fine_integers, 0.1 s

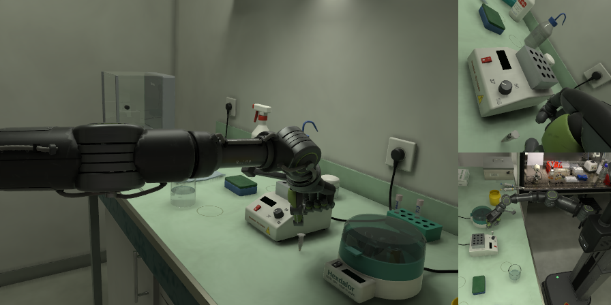R 678 -261 81, 11 -2 -99, 84 53 8, 16, tips 19 29 97, 20 72 98, 6 50 71, -12 46 64, -26 44 58. Camera 148 -805 414, 51 82 -26, 86 -52 5
67834,-26149,8117,14656,26539,525,1582,1873,2878,9693,2028,7163,9751,649,4997,7059,-1227,4601,6381,-2625,4352,5780

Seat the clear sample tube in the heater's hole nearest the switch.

68338,-26182,6391,14664,26463,559,1609,1860,2856,9704,2026,7179,9757,641,4996,7070,-1227,4602,6392,-2610,4400,5739
